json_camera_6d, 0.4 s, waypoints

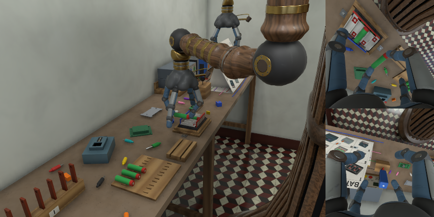R 342 -331 1356, 5 92 38, -87 23 -43, 121, tips 0 -70 179, 70 0 179, 0 70 179, -70 0 179. L 78 16 1000, 5 92 38, 88 14 -44, 59, tips 0 39 179, 119 0 176, 0 -40 179, -116 0 177. Base. Camera 513, -5 -92 -39
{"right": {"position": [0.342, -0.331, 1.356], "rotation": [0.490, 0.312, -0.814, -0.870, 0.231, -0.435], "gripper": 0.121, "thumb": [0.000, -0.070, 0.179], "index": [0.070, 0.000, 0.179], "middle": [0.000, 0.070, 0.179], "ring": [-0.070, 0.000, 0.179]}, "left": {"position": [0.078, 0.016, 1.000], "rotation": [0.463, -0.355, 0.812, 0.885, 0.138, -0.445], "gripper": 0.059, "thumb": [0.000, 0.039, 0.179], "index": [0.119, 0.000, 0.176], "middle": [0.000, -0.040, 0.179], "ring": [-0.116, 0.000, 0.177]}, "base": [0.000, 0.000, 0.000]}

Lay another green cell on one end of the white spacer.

{"right": {"position": [0.342, -0.331, 1.356], "rotation": [0.492, 0.309, -0.814, -0.869, 0.230, -0.438], "gripper": 0.121, "thumb": [0.000, -0.071, 0.178], "index": [0.070, 0.000, 0.179], "middle": [0.000, 0.070, 0.179], "ring": [-0.070, 0.000, 0.179]}, "left": {"position": [0.107, 0.011, 1.039], "rotation": [0.477, -0.365, 0.800, 0.877, 0.143, -0.458], "gripper": 0.045, "thumb": [0.000, 0.031, 0.175], "index": [0.118, 0.000, 0.176], "middle": [0.000, -0.027, 0.174], "ring": [-0.115, 0.000, 0.177]}, "base": [0.000, 0.000, -0.001]}
